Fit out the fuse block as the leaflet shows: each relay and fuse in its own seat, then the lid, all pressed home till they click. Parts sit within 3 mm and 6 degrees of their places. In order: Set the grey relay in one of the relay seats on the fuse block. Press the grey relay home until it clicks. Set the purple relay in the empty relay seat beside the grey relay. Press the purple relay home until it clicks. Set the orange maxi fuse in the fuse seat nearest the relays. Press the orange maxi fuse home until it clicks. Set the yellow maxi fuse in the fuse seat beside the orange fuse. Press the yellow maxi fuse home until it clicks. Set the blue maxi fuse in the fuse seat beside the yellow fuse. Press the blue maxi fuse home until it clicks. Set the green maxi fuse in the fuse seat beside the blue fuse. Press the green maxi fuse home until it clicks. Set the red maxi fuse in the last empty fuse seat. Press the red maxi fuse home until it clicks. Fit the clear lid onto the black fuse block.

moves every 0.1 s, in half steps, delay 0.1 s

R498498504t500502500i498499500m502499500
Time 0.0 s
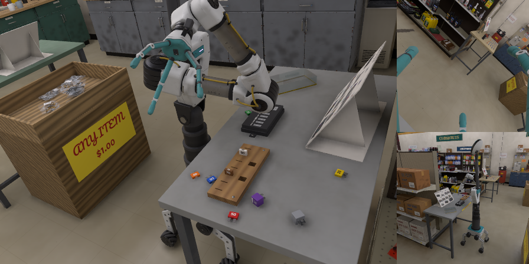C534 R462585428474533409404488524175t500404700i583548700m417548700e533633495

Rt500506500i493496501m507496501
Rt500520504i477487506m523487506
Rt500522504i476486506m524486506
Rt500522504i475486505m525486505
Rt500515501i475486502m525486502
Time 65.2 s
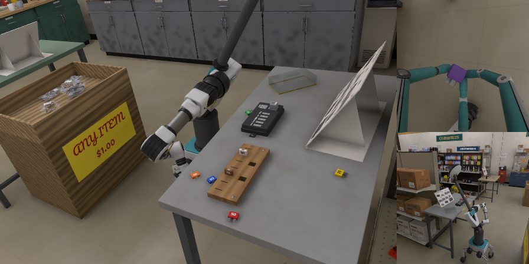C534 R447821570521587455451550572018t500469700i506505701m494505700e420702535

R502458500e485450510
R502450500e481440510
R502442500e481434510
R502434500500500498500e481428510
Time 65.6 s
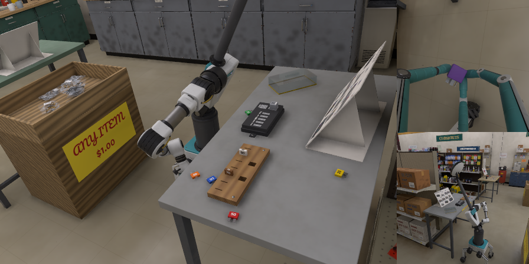C534 R447816570522586455452550572018t500469700i506505701m494505700e418695537

R500434500e481428512
R500434502e477426512
R500440502e479432512
R500444502e481438512
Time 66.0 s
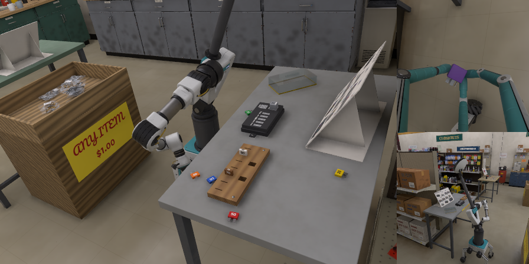C534 R447807569522586454452550572018t500469700i506505701m494505700e415684538

R500452500e483444512
R500450500e483444512
R500452502e483446512
R500450502e483444512
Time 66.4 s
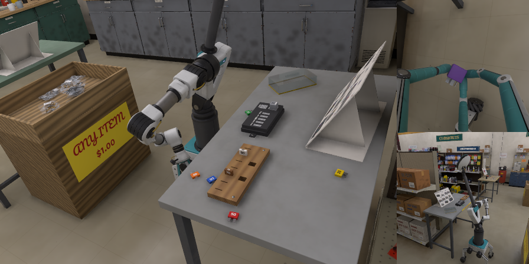C534 R447798569522586454452550572018t500469700i506505701m494505700e412675540

R500448502e483442512
R500446502e481440512
R500446502e481440512
R500448502e483442512
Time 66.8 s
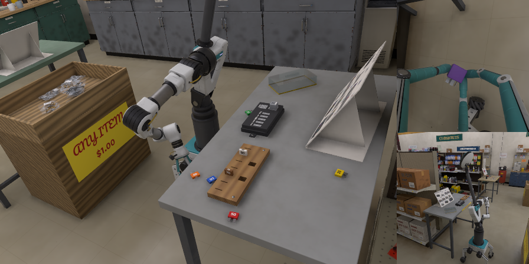C534 R447790569522586454452550572018t500469700i506505701m494505700e409667542

R500446502e483442512
R500444502e483442512
R500446502e483444512
R500450502e485446510
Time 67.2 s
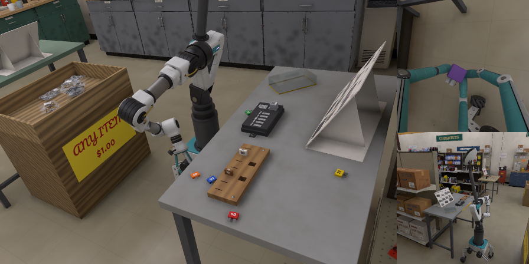C534 R447782569522586454452550572018t500469700i506505701m494505700e406658544

R498456502e487452509
R498456502e487452509
R500454502e487452509
R500452502e487450509
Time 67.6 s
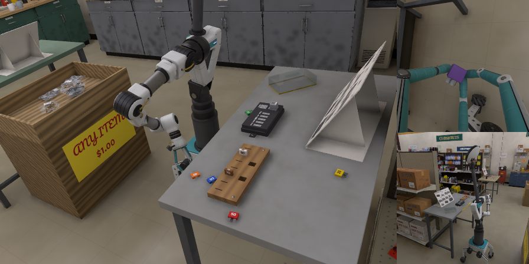C534 R447776570522586455452550572018t500469700i506505701m494505700e404651545

R500452502e487450509
R500454500e487450509
R498450502e489446509
R498446502e487444509
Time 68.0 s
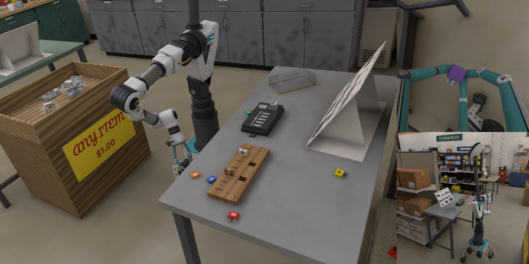C534 R447768569522586455452550572018t500469700i506505701m494505700e401644547

R498448502e487444509
R498448502e487444509
R498446502e487444509
R500444502e487442509
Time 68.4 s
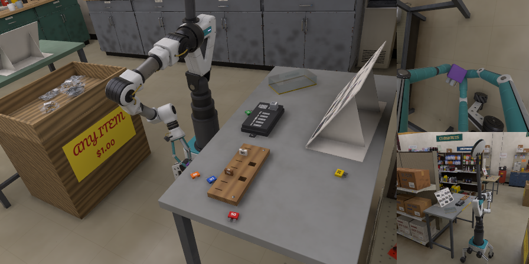C534 R447761570522586455452550572018t500469700i506505701m494505700e399636548

R498442504500500502500e489440507
R500442502e489440507
R500444502e491442507
R500444502e491442507
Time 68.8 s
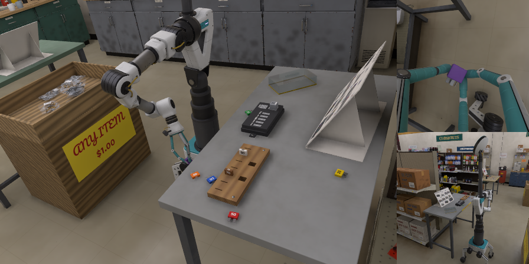C534 R447752570522586455452550572018t500469700i506505701m494505700e397627550

R498442504e491440507
R498440504e491438507
R498436504e491432507
R500436502e491434507
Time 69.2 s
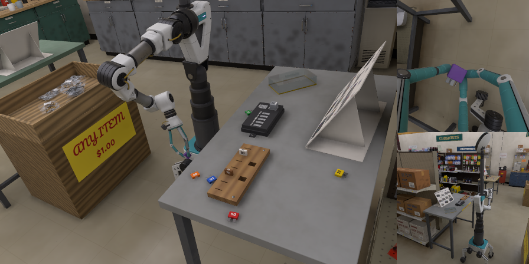C534 R447744570522586455452550572018t500469700i506505701m494505700e396618551

R500436502e490434505
R500442502e492440505
R498446502e494442503
R500446502e496442502
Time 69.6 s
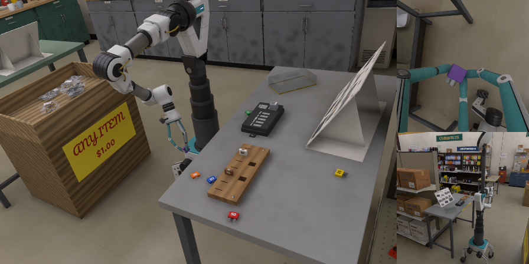C534 R446735570522587455452550572018t500469700i506505701m494505700e394609552

R500446502e496442502
R500448504e494444505
R500454502e494450505
R500464502500500502500e496460504
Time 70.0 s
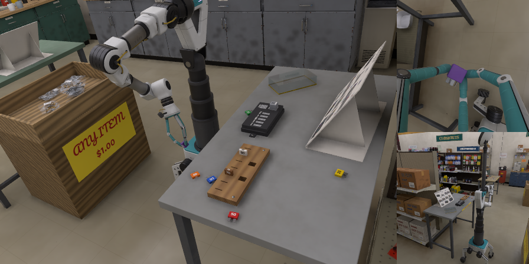C534 R447728570522586455452550572018t500469700i506505701m494505700e394601553

R500472502e498468500
Re498478500
hold
hold
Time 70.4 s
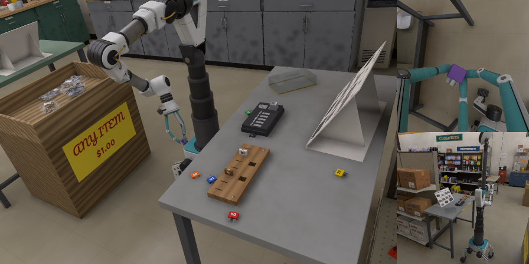C534 R446723570521587455451549572018t500469700i506505701m494505700e393596553

hold
hold
R502496502
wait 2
R500492502
R500482502e498480500
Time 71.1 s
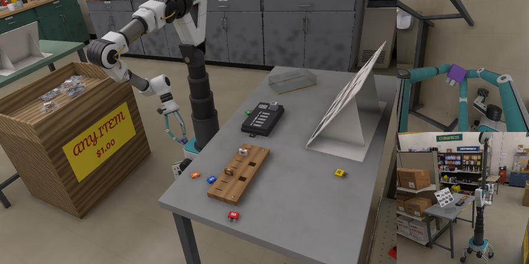C534 R446723570521587455451549572018t500469700i506505701m494505700e393596553

R500466502e496462500
R502448502e496446500
R502436502e498432500
R502432502e498430498
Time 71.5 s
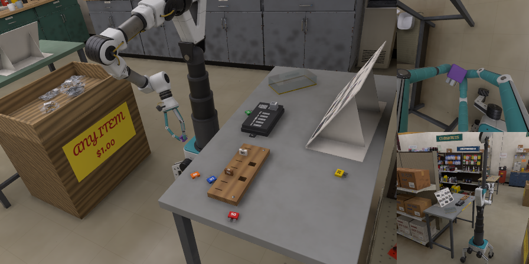C534 R446717570521587455451549572018t500469700i506505701m494505700e393592553

R500434502e498432498
R500444502e498440500
R500444502e500440500
R502440502e500436500
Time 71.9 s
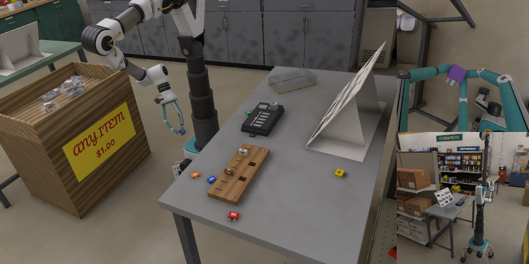C534 R446709570521587455451549572018t500469700i506505701m494505700e392583554

R502438502e500434500
R500436502e498432500
R500444502e498438502
R500456502e496452504
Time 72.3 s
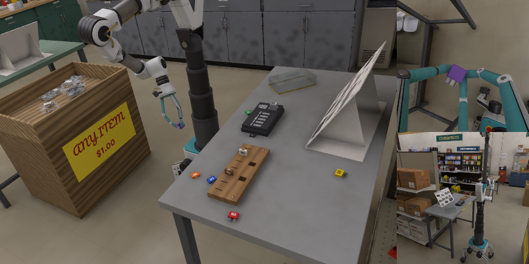C534 R446700570521587455451549572018t500469700i506505701m494505700e392574554

hold
hold
hold
hold
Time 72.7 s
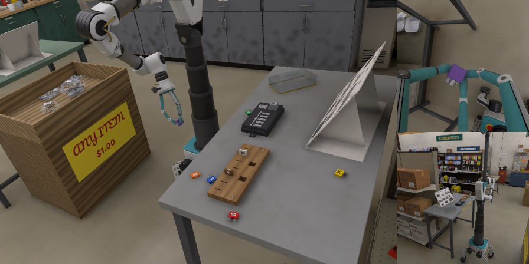C534 R446695570521587455451549572018t500469700i506505701m494505700e391569555

hold
B501499500
B505493500
B511483500
B518471501
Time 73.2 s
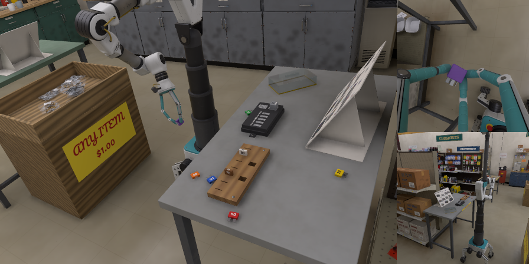C534 R446694569521587455451550572018t500469700i506505701m494505700e391568553

B525461501
B530453501
B534449501
B536447501
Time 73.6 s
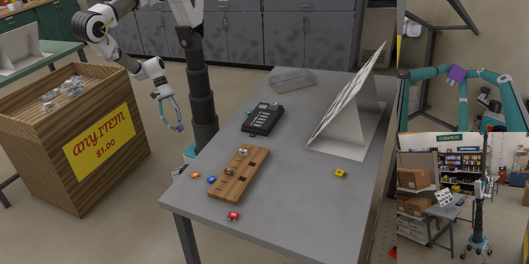C534 R446694551521587455451550572018t500469700i506505701m494505700e391568535

B536447501
B534448501
B531453501
B527459501
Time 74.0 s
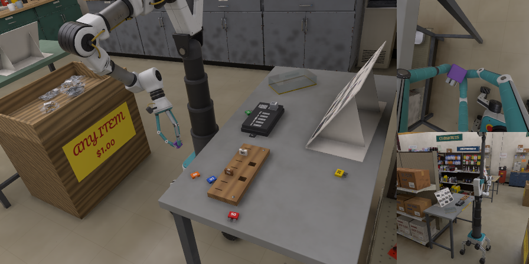C534 R446695523521587455451549572018t500469700i506505701m494505700e391568508

B522468501
B515478501
B507489501
hold
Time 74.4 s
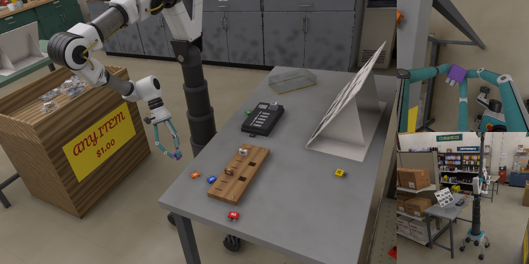C534 R446695507522587456451549572018t500469700i506505701m494505700e391569491

hold
hold
hold
hold
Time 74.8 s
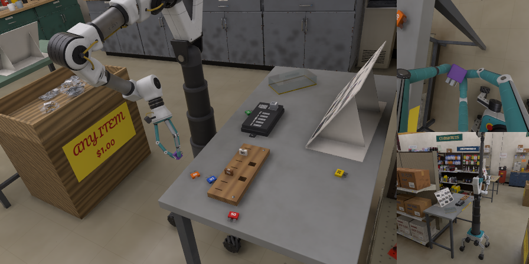C534 R446694507521587455451549572018t500469700i506505701m494505700e391569490

hold
hold
hold
hold
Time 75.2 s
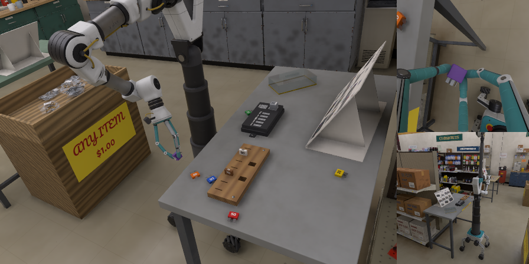C534 R446695506521587455451549572018t500469700i506505701m494505700e391568490

R502498504
hold
hold
hold
R501500486500510502500
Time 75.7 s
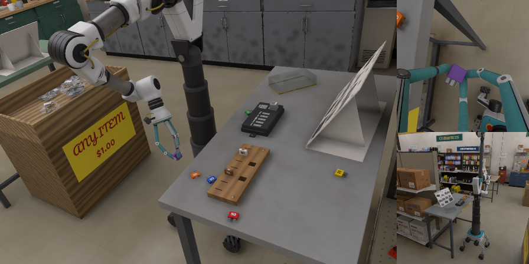C534 R446695506522587455451549572018t500469700i506505701m494505700e391568490

R499500470500522504500
R497502446503540508500
R495502430503554510500
R492500424507564513500
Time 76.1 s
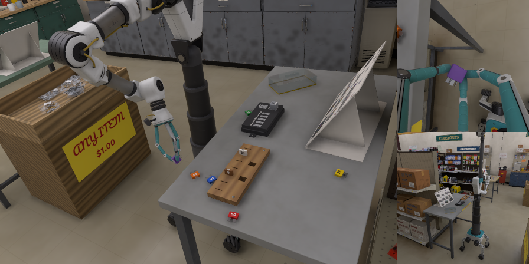C534 R445695500514587454459548578018t500469700i506505701m494505700e392568489

R491496431509570513500
R490492445514574515500
R492486463516574515500
R498480484520574514500
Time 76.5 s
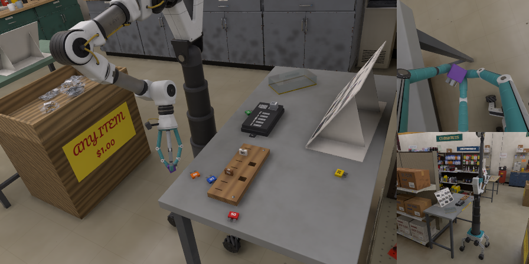C534 R442696490491590457487541590018t500469700i506505701m494505700e394567488

R502472502523574514500
R510466523527572513500
R518458540531570513500
R530450557535566513500
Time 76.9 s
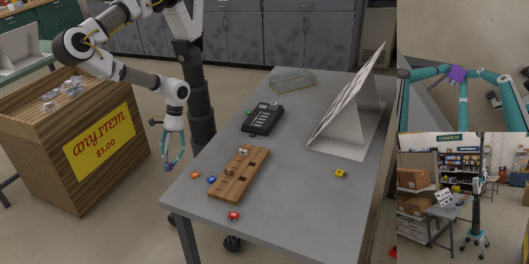C534 R441692490472593476521530593018t500469700i506505701m494505700e396566486

R543442572539562512500
R559432583543556510500
R573424585545550508500
R591420581545540506500
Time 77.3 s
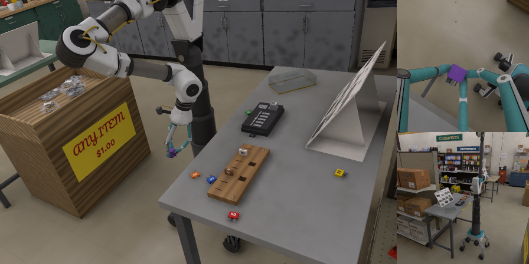C534 R447684502463593506549514586018t500469700i506505701m494505700e398566485

R603422570543530504500
R619436546534516499500
R633456519525506493500
R636484488511496491500
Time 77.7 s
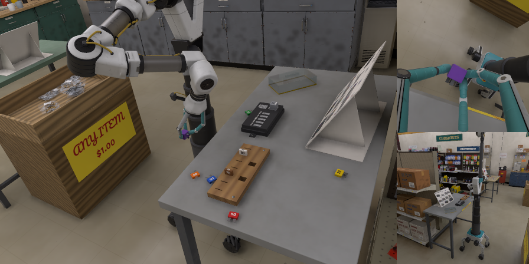C534 R463673513465589530562498578018t500469700i506505701m494505700e402573484

R633508465501492490500
R622526450491490489500
R607536445485490491500
R584538451483492494500
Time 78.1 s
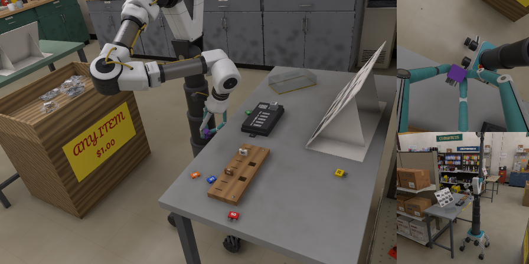C534 R483674508469590530559493580018t500469700i506505701m494505700e414591484

R562534462485494495500
R538532476
R519530488
R506528497496500498500
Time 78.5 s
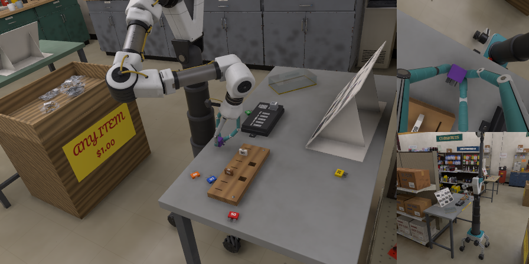C534 R493680501470592524556497582018t500469700i506505701m494505700e424600485

R502522502
R500514504
hold
hold
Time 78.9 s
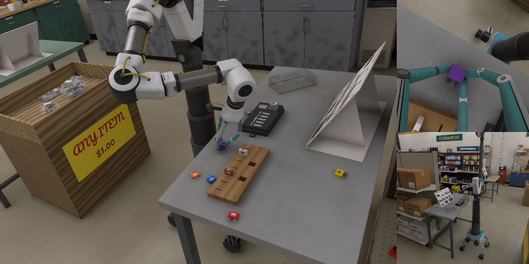C534 R494683501470593522557498582018t500469700i506505701m494505700e425602486

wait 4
R498498504
hold
hold
hold
Rt500485500i505503500m495503500
Rt500481500i509505500m491505500
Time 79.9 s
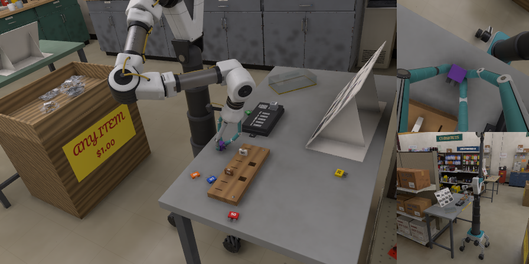C534 R494684501471593522557498582018t500469700i506505701m494505700e425602486

Rt500480500i512507500m488507500
Rt500489499i506504500m494504500
Rt500501500i499499500m501499500
Rt500506500i495497499m505497500
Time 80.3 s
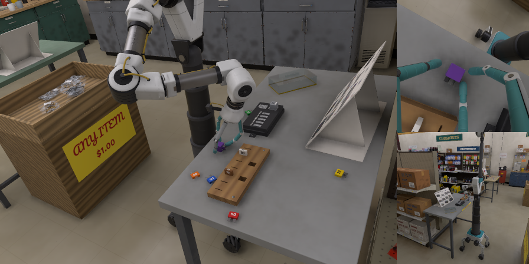C534 R494684501471593522557498582048t500448700i516510700m484510700e425602486

Rt500507500i496497499m504497500
hold
hold
hold
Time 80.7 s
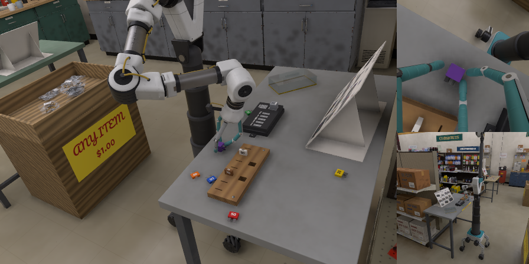C534 R494684501471593522557498582035t500455699i512507699m488507700e425602486

R499494506493500491500
R497490510486500481500
R491488513477500466500
R487488515467500455500
R483490516460500444500
